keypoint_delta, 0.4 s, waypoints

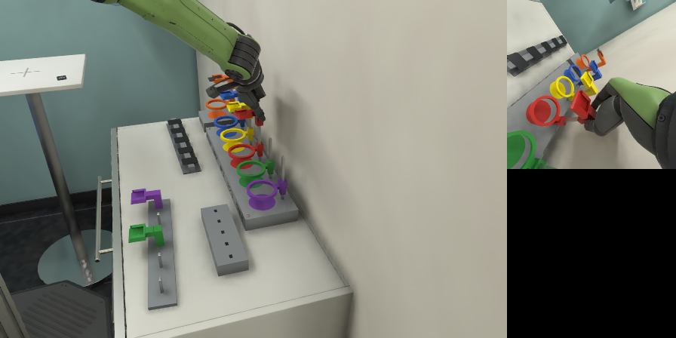R 12 440 926, 41 90 14, -27 -3 96, 5, tips 13 32 123, 17 59 125, 7 45 62, -10 43 56. Base. Camera 602, 0 54 84, 100 0 0

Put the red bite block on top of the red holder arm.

R500507499497499505500500495t506517494i502482493m500500500r500500500 B500500500
